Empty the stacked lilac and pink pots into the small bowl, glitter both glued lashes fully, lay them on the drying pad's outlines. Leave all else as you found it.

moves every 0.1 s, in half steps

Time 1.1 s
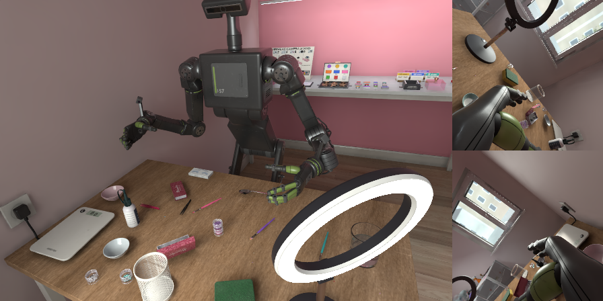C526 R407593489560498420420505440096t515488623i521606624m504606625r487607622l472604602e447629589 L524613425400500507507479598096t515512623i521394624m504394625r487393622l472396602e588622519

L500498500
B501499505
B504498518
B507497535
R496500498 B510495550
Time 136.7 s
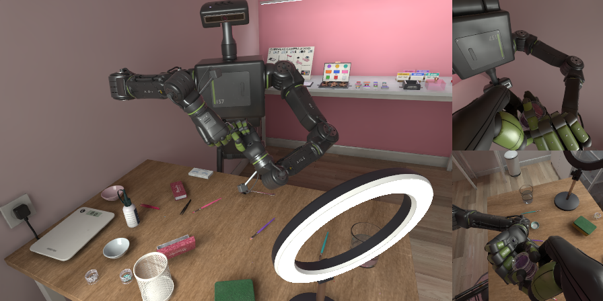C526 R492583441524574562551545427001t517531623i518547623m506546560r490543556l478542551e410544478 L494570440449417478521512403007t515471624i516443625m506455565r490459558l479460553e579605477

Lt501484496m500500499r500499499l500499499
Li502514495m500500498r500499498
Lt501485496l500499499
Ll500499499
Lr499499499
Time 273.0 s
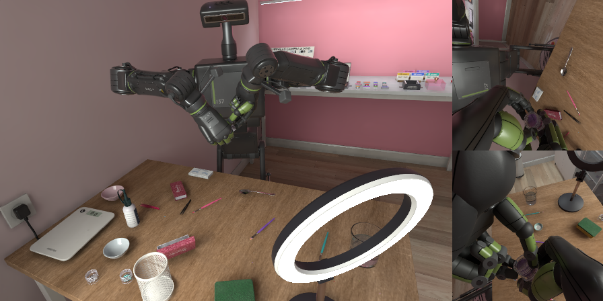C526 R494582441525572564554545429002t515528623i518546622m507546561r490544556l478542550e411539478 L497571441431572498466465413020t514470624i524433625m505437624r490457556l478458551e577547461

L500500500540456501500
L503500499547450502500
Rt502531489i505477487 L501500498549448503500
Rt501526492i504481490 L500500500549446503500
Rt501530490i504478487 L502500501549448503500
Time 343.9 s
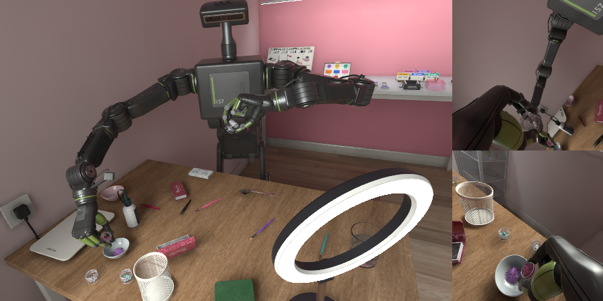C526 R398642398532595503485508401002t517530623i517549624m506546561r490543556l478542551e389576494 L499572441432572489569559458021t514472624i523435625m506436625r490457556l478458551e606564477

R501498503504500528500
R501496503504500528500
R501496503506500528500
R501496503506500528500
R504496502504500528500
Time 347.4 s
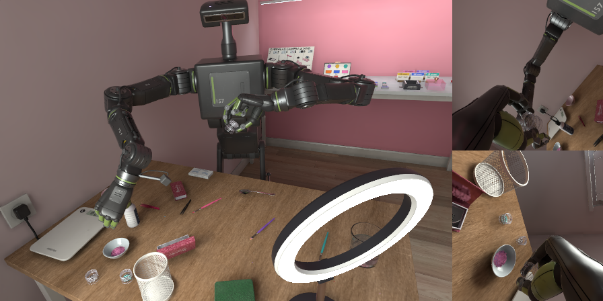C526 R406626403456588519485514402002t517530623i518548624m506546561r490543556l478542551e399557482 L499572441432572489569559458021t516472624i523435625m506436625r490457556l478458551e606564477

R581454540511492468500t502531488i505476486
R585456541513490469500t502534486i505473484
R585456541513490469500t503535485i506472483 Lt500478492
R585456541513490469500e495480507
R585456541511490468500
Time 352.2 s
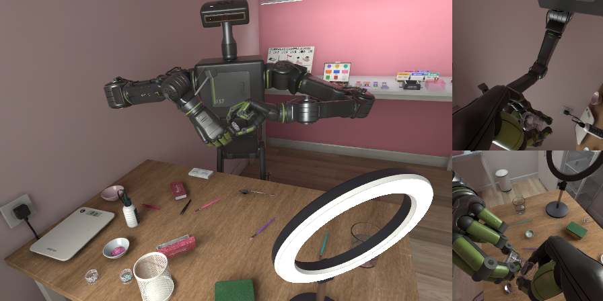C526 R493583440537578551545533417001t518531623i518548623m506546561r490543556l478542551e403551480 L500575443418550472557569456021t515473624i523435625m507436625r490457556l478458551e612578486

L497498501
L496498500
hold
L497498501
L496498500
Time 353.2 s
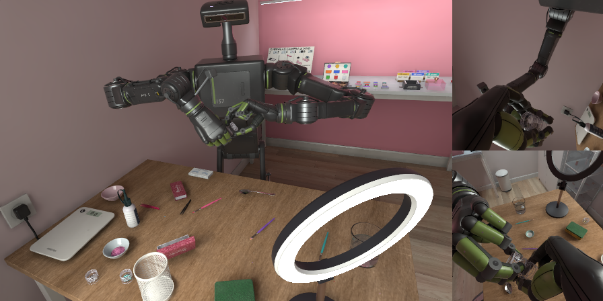C526 R493583440537578551545533417001t518531623i518548623m506546561r490543556l478542551e403551480 L499574442418550472557569456021t515473624i523435625m507436625r490457556l478458551e611578485

hold
L496496500
hold
L497498501
hold
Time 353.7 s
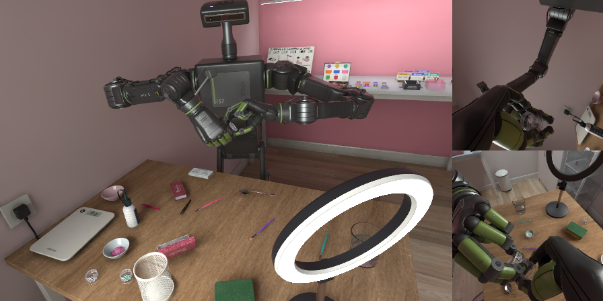C526 R493583440537578551545533417001t518531623i518548623m506546561r490543556l478542551e403551480 L498574442418550472557569456021t515473624i523435625m507436625r490457556l478458551e610578484

Rt501526490i503482491
hold
hold
L497496501503502497500
L494494500506506490500
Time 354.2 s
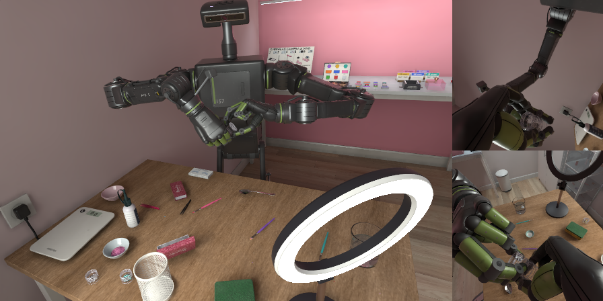C526 R493583440537578551545533417001t518531623i517548623m506546561r490543556l478542551e403551480 L498574441419552474558569456021t515473624i523435625m507436625r490457556l478458551e610577483

L490492498509508482500
Rt501527490i504480490 L490492498513508479500t501474491i498513496m499512495
Rt502530488i505477488 L493494497513508479500t501471489i498515495m499513494
Rt502533486i505474485 L493494497510508480500t502468487i498516494m499515493
Rt502534485i506472484 L492494499510508480500
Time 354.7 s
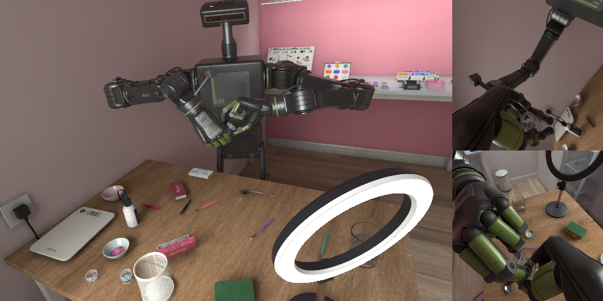C526 R493583440537578551545533417001t518532623i517548624m506546560r490543556l478542551e403551480 L497574441428568487567562458021t514472624i524436625m506437625r490457556l478458551e606568477

L492494499510506480500
L492496499510506480500
Rt500528490i504479489 L494494500509506482500t503471489i498514495m500514494
Rt500525491i503482491 L494494500508506486500t504468487i497515494m500515493
Rt501527490i504480490 L494496500507506488500t504471489i497514495m499514494
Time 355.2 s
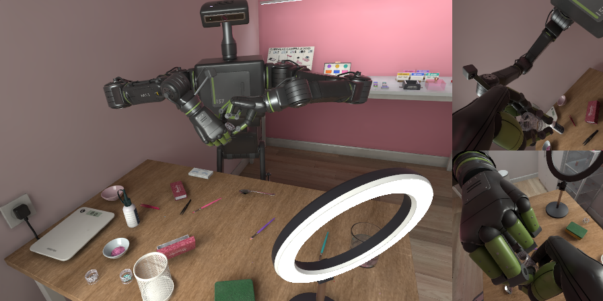C526 R493583440537578551546533417001t517531623i518549624m506546561r490543556l478542551e403551480 L496573440439580497573554459021t513473624i524436624m507437625r490457556l478458551e600561472

R499500502t502531488i505476487 L496498500502502494500t505468487i497515494m499515493
Rt502533486i505473485 L500502504496498505500i498515495
Rt503535485i506472483 L503504508492494514500
L507506509491492518500t504471489i498514495m499513494
L505506509491494516500t503477493i498511497m499510496
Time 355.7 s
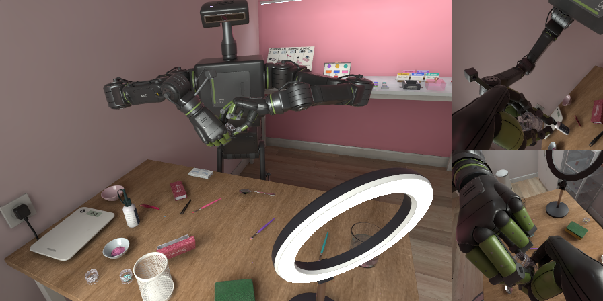C526 R493584440537578551546533417001t517531623i518547623m506546560r490543556l478542551e402551481 L496574441433574491570559459021t514472624i524436625m507436625r490457556l478458551e603563474

Rt502532487i505476487 L500504506494498509500t504474491i498512496m499512495
Rt501527490i504481491 L498502504497498503500t504471489i497514495m499514494
Rt502530488i505478488 Lt505468487i497516494m499516493
Rt503533485i506473484
Rt501527490i504479489
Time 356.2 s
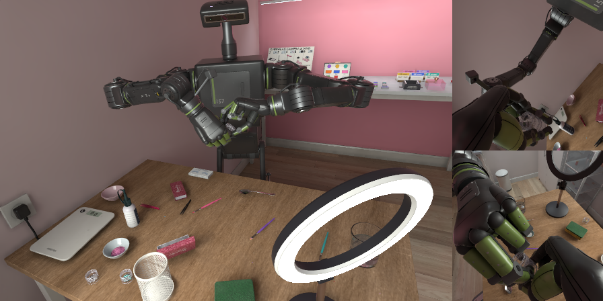C526 R493584440537578551545533417001t517531623i517548623m506546560r490543556l478542551e403551480 L496574441431572489569560459021t514472623i523436625m505436625r490457556l478458551e604565476

Rt501525491i504482491
L498500504490512498500
Rt502527490i504480490 L497500503474530496500
Rt502530488i505476488 L497500503462542493500
Rt503533486i506473485 L497500501456546491500
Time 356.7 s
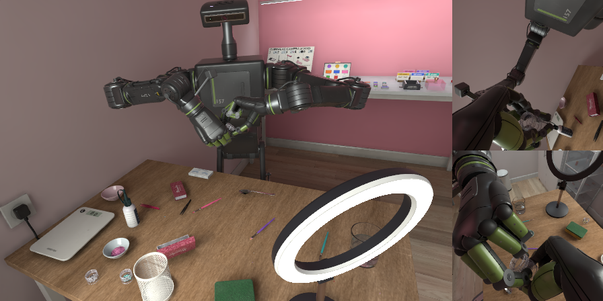C526 R493584440537578551545533417001t517531623i517549624m506546560r490543556l478542551e403551480 L496574441431572489558546433021t514472624i523436625m505436625r490457556l478458551e600565472

Rt503535485i506471483 L497500503456546491500
Rt503534485 L498500504456546491500
L499498502455546493500
L499498502455546493500
Rt502528489i504478488 L499500502466536493500
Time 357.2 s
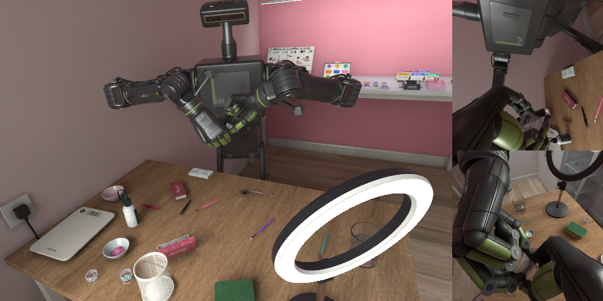C526 R493584440537578551545533417001t517531623i517548624m506546560r490543556l478542551e403551480 L496574441431572489525509404021t515472624i523436625m505437625r490457556l478458551e589560465

Rt501525491i503481491 L499500502484516496500
hold
Rt502526491
L499500502500500500500
Rt502525491i503479489
hold
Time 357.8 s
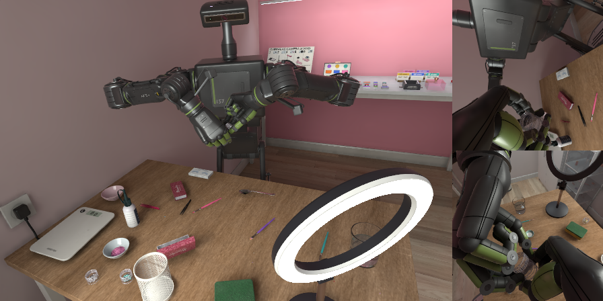C526 R493584440537578551545533417002t517531623i518549625m506546561r490543556l478542551e403551480 L496574441431572489520505402021t515472624i523436625m505437625r490457556l478458551e587559464

L499500502486512497500
L499500502464536494500
L499500502450554490500
L497500503444558490500
L497500503444558490500
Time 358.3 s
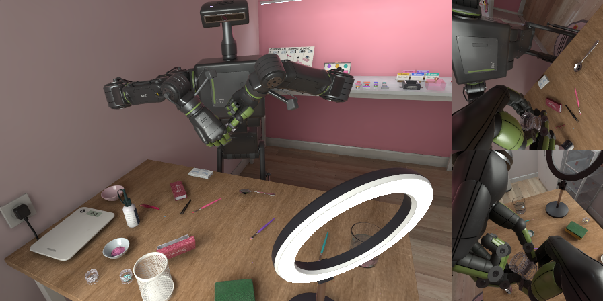C526 R493584440537578551545533417001t517531623i518548624m506546560r490543556l478542551e403551480 L496574441431572489491477403021t515472624i523436625m505437625r490457556l478458551e580554462

L499500502444558490500
Rt503526491i503481491 L501500503444560490500
L501500503444558490500
L499500502455544493500
L499498502479522498500
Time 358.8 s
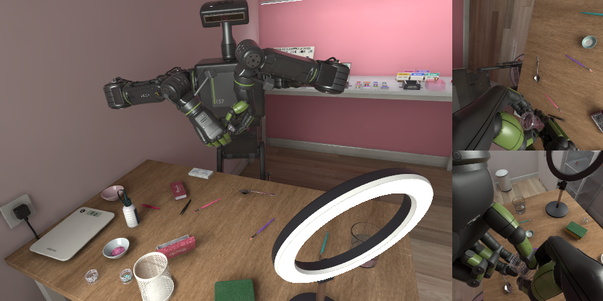C526 R493584440537578551545533417002t517531623i517550624m506546560r490543556l478542551e403551480 L496575441431572489442437449021t515472624i523436625m505437625r490457556l478458551e577547461

Rt502527490i504478488
Rt502525491i504479489 L499500502500500500500
Ri504480490
Ri503482491 L498500504490510498500
L498498504472528495500t502468487m500514494
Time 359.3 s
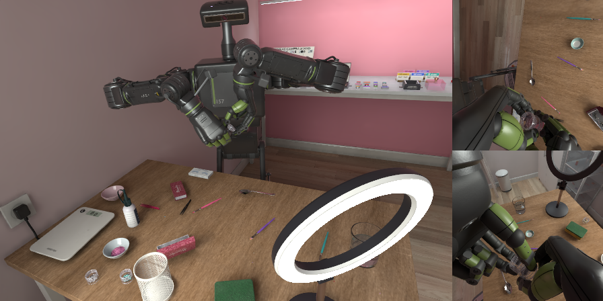C526 R493584440537578551545533417001t517531623i517548624m506546560r490543556l478542551e403551480 L496575441431572489437434459021t516472624i523436625m505437625r490457556l478458551e577547461

L498498504457542493500
Ri503481491 L499500502453548494500
Rt503527490i504480490 L499500502453550494500
Rt503530488i504476487 L499500502453550494500
Rt504533486i506472484 L499500502453548494500
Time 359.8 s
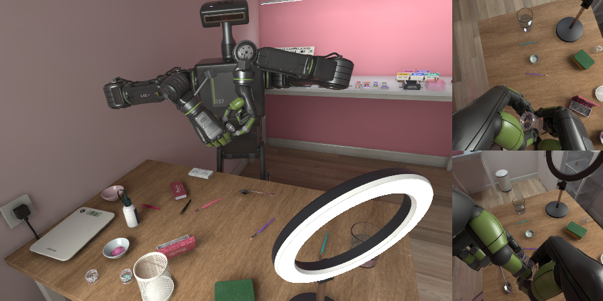C526 R493584440537578551545533417001t517531623i517549624m506546560r490543556l478542551e403551480 L496575441431571489428434521021t515472624i523436625m505437625r490457556l478458551e580545463

Rt504535485i506471483 L499500502453548494500
Rt503532487i505475486 L498500504454548492500
Rt503533486i505474485 L498500504454548492500
Rt504535484i506472483 L498500504465538496500
L498500504483518500500
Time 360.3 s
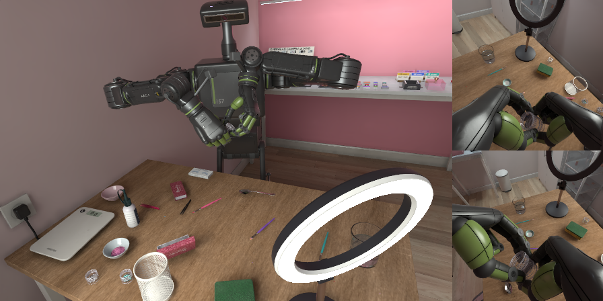C526 R493584440537578551545533417001t518531623i518548624m506546560r490543556l478542551e403551480 L496574441431571489442454568021t515472624i523436625m505437625r490457556l478458551e588546466

Rt503535485
Lt501468487
hold
L498500504
L500500504
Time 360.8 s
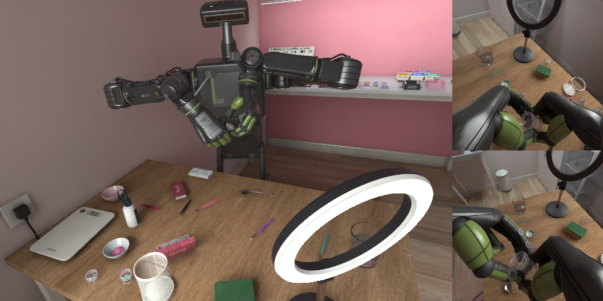C526 R493584440537578551545533417001t518531623i518547623m506546560r490543556l478542551e403551480 L496574440431571489444456570021t514472624i523436625m505437625r490457556l478458551e588546466

L502498505
hold
L501496503
L503496503
L503496503
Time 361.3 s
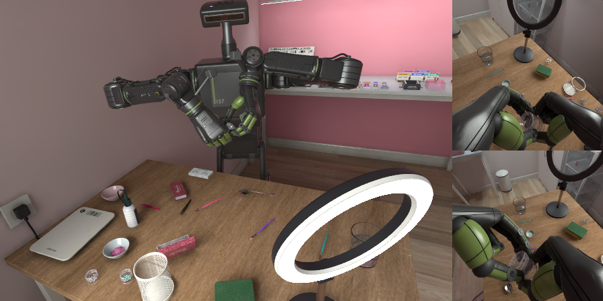C526 R493583440537578551546533417001t518531623i518547623m506546560r490543556l478542551e403551480 L497574441431571489444456570021t514472624i523436625m505437625r490457556l478458551e589546466

L503496503
L503496503
L503494503
hold
L503496503
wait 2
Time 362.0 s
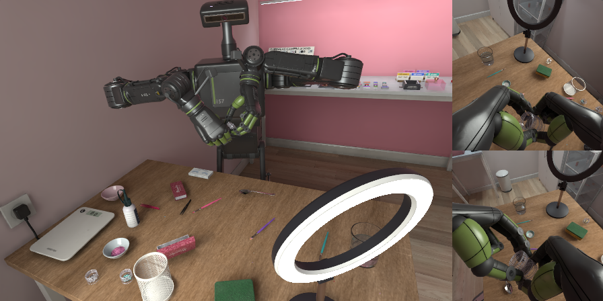C526 R493583440537578551546533417001t518531623i518547623m506546560r490543556l478542551e403551480 L497574441431571489444456570021t514472624i523436625m505437625r490457556l478458551e589546466

L502496501503502499500
L500496500506504496500
L500496500506504496500
L500496500506504496500
L498496499506504496500
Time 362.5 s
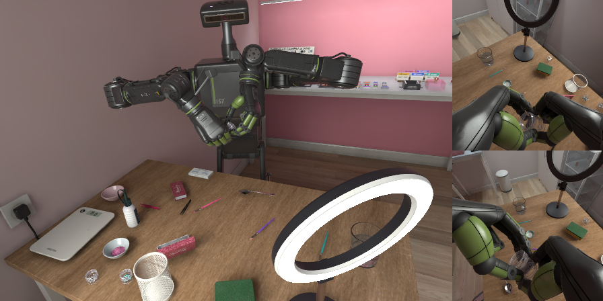C526 R493583440537578551546533417001t518531623i518548623m506546560r490543556l478542551e403551480 L497574440432574494445455570021t514472624i523436625m505436625r490457556l478458551e588545466

L498496499506504496500
Rt501532487i505476487 Lt503472490i498515495m501514494
Rt499525491i503483491 L499498502t502478493i498512496m501511495
L499500502t502477492i498513496
Ri503481491 Lt502473490i498514495m500513494
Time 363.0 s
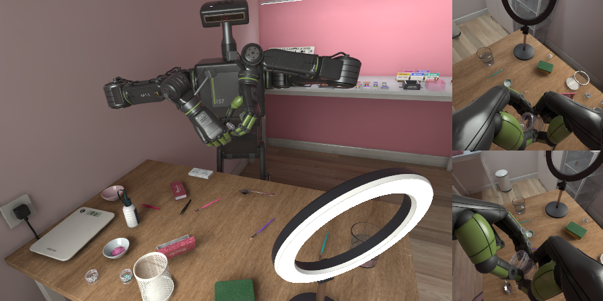C526 R493583440537578551545533417001t518531623i518548624m506546560r490543556l478542551e403551480 L497574440434575497445454570021t514473624i523436625m507436625r490457556l478458551e587545465

L497500503t502477493i498512496m500510496
Ri503481491 Lt502476492i498513496m500511496
Rt500528489i504476487 Lt503473490i498514495m499513495
Rt501531487i505473484 Lt503469488i498516494m499514494
Rt501534485i506471482 Lt504468487i498517494m499515493
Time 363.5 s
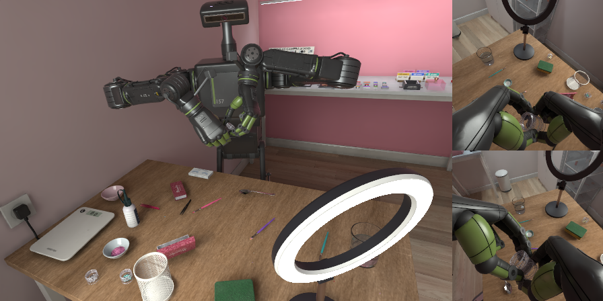C526 R493583440537578551545533417001t518531623i517549624m506546560r490543556l478542551e403551481 L496574440434575497445454570021t514472624i523436625m507436625r490457556l478458551e587545465

Ri506472483
Ri505474485
hold
L499498502501502498500
L497498501504502491500
L494496498508498486500
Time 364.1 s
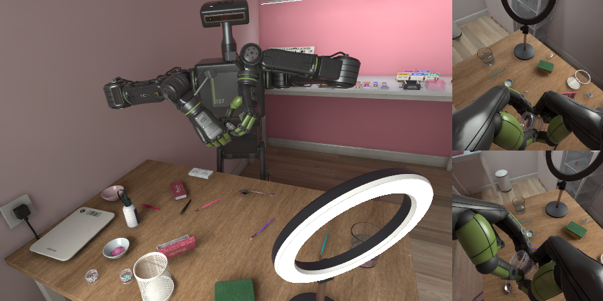C526 R493583440537578551545533417001t518531623i518548624m506546560r490543556l478542551e403551480 L496574440436577499444455569021t514472624i524436625m507436625r490457556l478458551e585544465

Rt501531487i505475486 L494496498523476490500
Rt501534485i505472484 L497498501541448495500
L499498502548434498500
Rt501531487i505475486 L499500502549434501500t510469488m498518492
Rt500526490i504479489 L499500502549434501500t515469488
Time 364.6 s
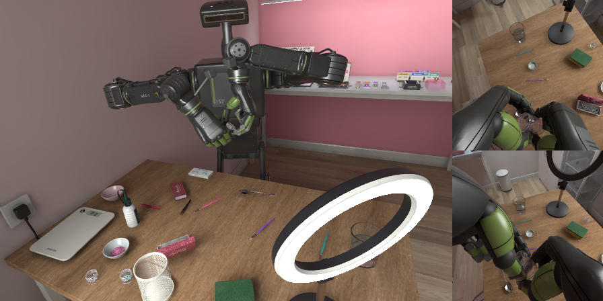C526 R493583440537577552546533418001t518531623i518548624m506546561r490543556l478542551e403551480 L496574440440580500422441520019t504471622i524439624m508434626r490457556l478458551e574541462

Rt501530488i505476486 L500498504549434501500t519469488
Rt502534486i505474485 L498498504551432501500t522469488m499520491
Rt502533487i505476487 L500500500549434501500
Rt501526491i503484492 L503500499549434501500m500516493
Rt501529489i504480489 L502500501549432501500
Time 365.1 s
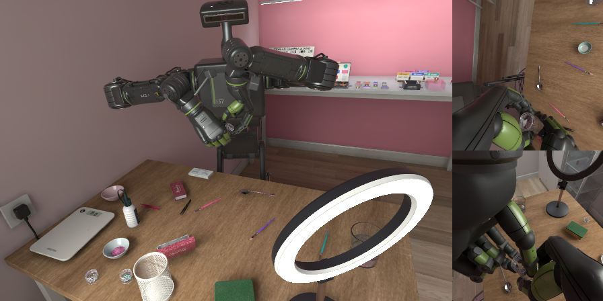C526 R493583440537577552546534418002t517530623i517548624m506546561r490543556l478542551e403551480 L495574440440580501433450446019t505471623i525438624m508436626r490457556l478458551e568544460

Rt502532487i505475486 L500500500549430501500t521468487i496515494m498518492
Rt504535485i506471483 L500500500547434502500
L502500501530460501500t522467486
L502500501510484502500
Rt506535485
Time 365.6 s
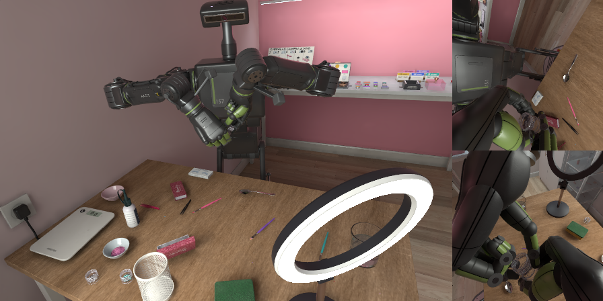C526 R493583440536577552546534418001t514531622i518548624m506546561r490543556l478542551e403551480 L496574440440580500464473411020t508471623i524438624m507435626r490457556l478458551e569548459

Lt522467486m498519491
L500498500499502502500
L500498500487518501500
L500498500472536499500
L499498502464546498500
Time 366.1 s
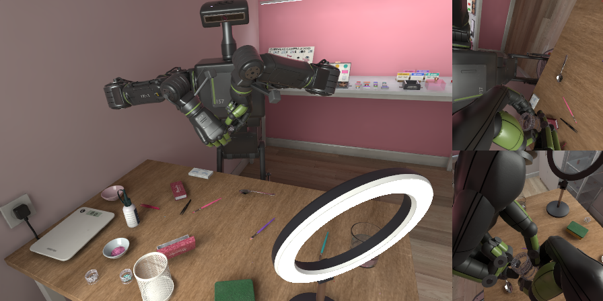C526 R493583440537577552546534418001t515531623i518548624m506546561r490543556l478542551e403551480 L495574440439579500452463421021t515472624i524437624m506436625r490457556l478458551e568547459

L499498502463548500500
Rt507535485i506472483 L500498500463548500500
L503498499466544499500t507468486m500516492
L503500499478528500500
Lt500469487m500514493
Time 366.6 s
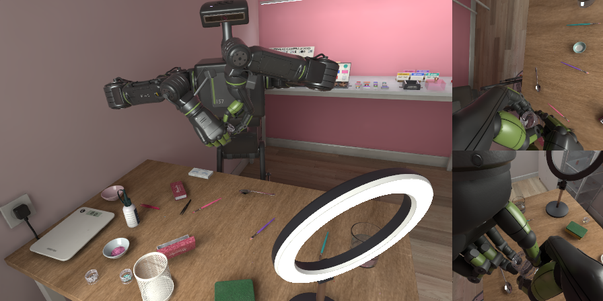C526 R493583440537577552546533418000t518532623i517549624m506546560r490543556l478542551e403551480 L495574440439580501427445459019t527472624i523436625m506438624r490457556l478458551e568544460

Rt503533485 Lt498469487
L501498498t496469487
L501498503500500500500
Lt496469487
hold
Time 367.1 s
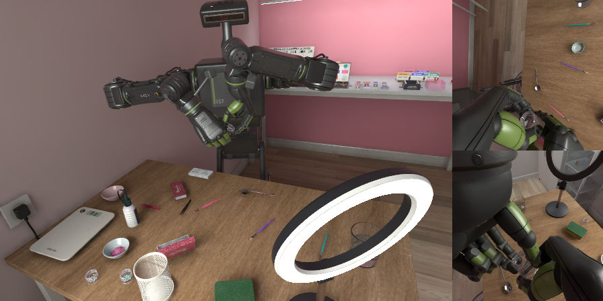C526 R493583440537577551546533417000t518532622i517549624m506546560r490543556l478542551e403551480 L495574440440580502427445460020t525472624i523436625m506438624r490457556l478458551e568544460

Lt495469488
L501498503500500500500
Lt494469488
Lt494468487i498517494m500514494
hold
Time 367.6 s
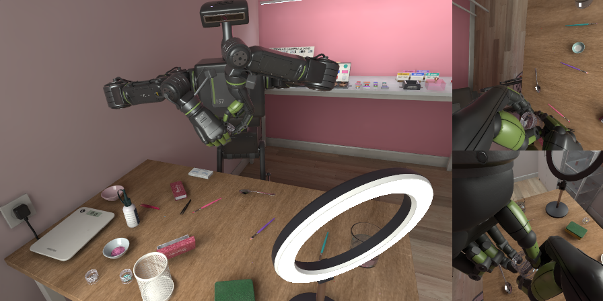C526 R493583440537578551546533417000t518532622i517549624m506546560r490543556l478542551e403551480 L496574440440580502427445460020t522472624i522436625m506438625r490457556l478458551e568544460

Lt497470488i498516494m499513494
Rt501526491i504479489 Lt497485496i499508498m499507498
Rt501527490i504478488 Lt501500500i500499500m500501500
Rt502530488i505474486 Lt501502500i500498500m501498500
Rt502529489i505475487 Lt501504500i500496500m501496500
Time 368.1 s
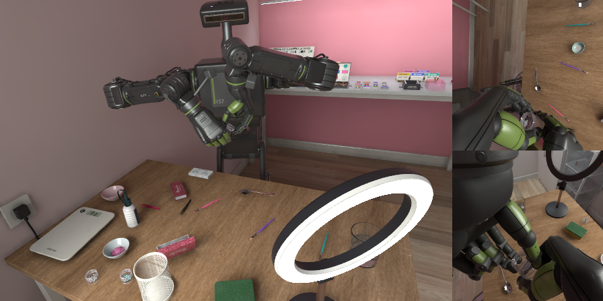C526 R493583440537578551545533417001t517532623i518549624m506546560r490543556l478542551e403551481 L495574440440580502427445460024t523474625i522434625m506436625r490457556l478458551e568544460

Rt502524492i504480490 Lt497511499i500488500m500487499r500502502l500501502
Lt494511500i501487501m500486500r500501504l500501503
Ri504478489 Lt494506500i501493500m500491500r500503505l501502506
Lt495501500i501500500m500498500r500501506l500501504
L500498500t497498500m500501500r500500504l500500503
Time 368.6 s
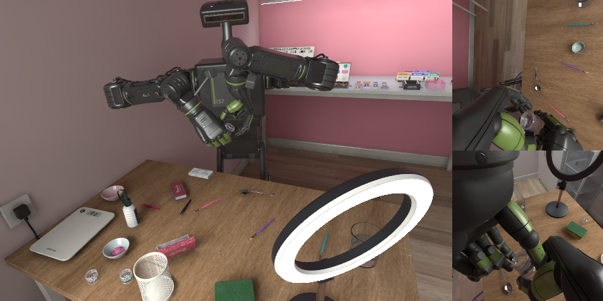C526 R493583440537578551545533417001t517531623i518550624m506546560r490543556l478542551e403551480 L495574440440580502427445460046t517484624i523423625m507423625r490460561l478460556e568544460

L499498497497498501500t497498500r500500504l500500502e501490503
L499498497r500500502e503486503
Lt498500500r500500502e501486503
L502498501515480500500l501500501e500472506
L502500501539448499500r500500501e499468508
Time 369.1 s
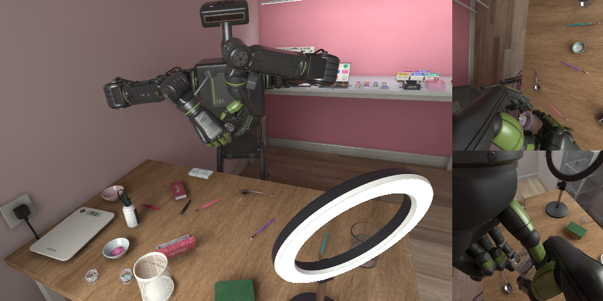C526 R493583440537578551545533417001t517531623i518550624m506546560r490543556l478542551e403551480 L495574439439579501430447453043t514482624i524424625m507424625r490460565l478460558e569540461

L502498501553428498500
L502498501556424499500t501501500l500501501
L502500501556424499500
L501500503556424499500
L503500503558424500500
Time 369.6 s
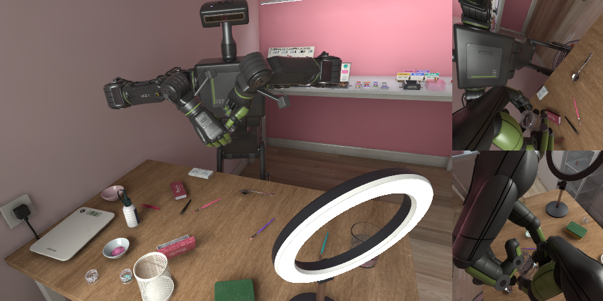C526 R493584440537577551546533417001t517531623i518550624m506546561r490543556l478542551e403551480 L495574439440580501483489402043t510482624i524424625m507424625r490460566l479461559e572543461

Rt502527490i504476487 L506502502558422500500t506501500
Rt502530488i505472484 L508504501556422499500t510502501
Rt503533486i506470482 L509506499557422497500t514505502
L507506499559422498500t515509502
L502504501558422500500t510510502
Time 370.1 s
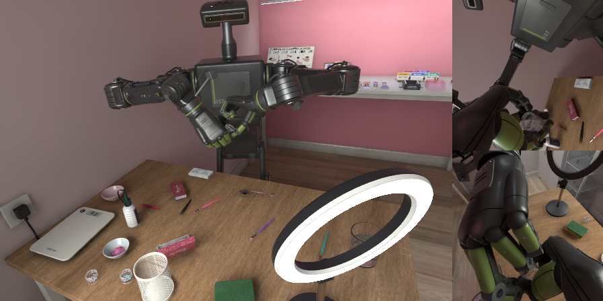C526 R493584440536577552545534418000t517532623i517549624m506546560r490543556l478542551e403551480 L496574439441580502551540424043t518481624i524424625m507421625r490460566l479461559e589551466

L499502502541442500500t501504500
L499502502519474501500t495500500
Lt494498500m498502501
L496500500498498499500
Lm498499501
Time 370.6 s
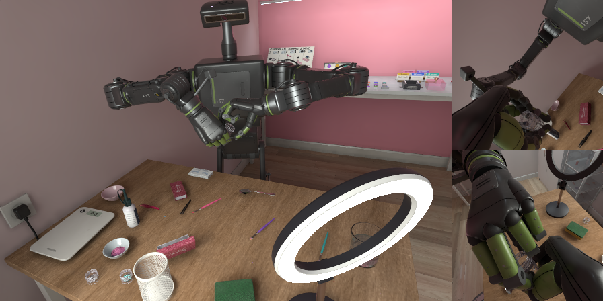C526 R493584440537577551546533417001t517532623i517549624m506546560r490543556l478542551e403551480 L496574439440580503568553450043t516483625i524424625m507426625r490460566l479461559e597553470

hold
L498498504496500498500
L498494504495500496500m499497501
L500492504495500496500
L500490504495498496500m500497501
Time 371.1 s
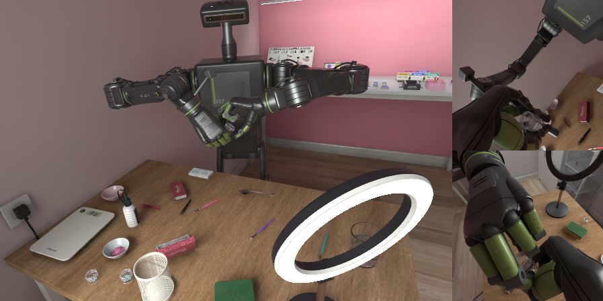C526 R493583440537577551546533417001t517532623i517549624m506546560r490543556l478542551e403551480 L496574439441581502569551450043t515483625i524424625m506426625r490460566l479461559e597552470

L500488504495498496500
L502488505495498496500m500496500
hold
Rt502530488i505474486 L499496502498500499500m500496500
Rt502523492i504480490 L499496502
